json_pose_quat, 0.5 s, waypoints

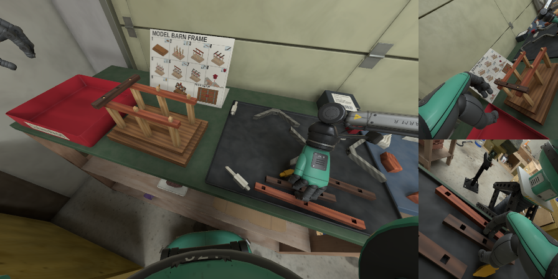R 265 -302 28, -1 1 -100, -92 39 1, 33, tips 15 23 125, 24 71 125, 6 71 126, -10 41 66, -22 39 60. L 537 420 302, 17 -31 -93, -46 81 -35, 36, tips 15 -21 124, 23 -73 126, 6 -73 126, -10 -41 66, -22 -39 59. Base. Camera 136 -7 446, 62 -6 -78, -8 -100 1
{"right": {"position": [0.265, -0.302, 0.028], "rotation": [0.000, -0.552, 0.834, 0.006], "gripper": 0.033, "thumb": [0.015, 0.023, 0.125], "index": [0.024, 0.071, 0.125], "middle": [0.006, 0.071, 0.126], "ring": [-0.010, 0.041, 0.066], "little": [-0.022, 0.039, 0.060]}, "left": {"position": [0.537, 0.420, 0.302], "rotation": [0.042, -0.251, 0.951, -0.175], "gripper": 0.036, "thumb": [0.015, -0.021, 0.124], "index": [0.023, -0.073, 0.126], "middle": [0.006, -0.073, 0.126], "ring": [-0.010, -0.041, 0.066], "little": [-0.022, -0.039, 0.059]}, "base": [0.000, 0.000, 0.000]}

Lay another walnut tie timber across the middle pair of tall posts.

{"right": {"position": [0.268, -0.303, 0.026], "rotation": [0.001, -0.553, 0.833, 0.007], "gripper": 0.034, "thumb": [0.015, 0.023, 0.124], "index": [0.024, 0.071, 0.126], "middle": [0.006, 0.071, 0.125], "ring": [-0.010, 0.040, 0.065], "little": [-0.021, 0.039, 0.060]}, "left": {"gripper": 0.037, "thumb": [0.014, -0.022, 0.124], "little": [-0.021, -0.039, 0.059]}}
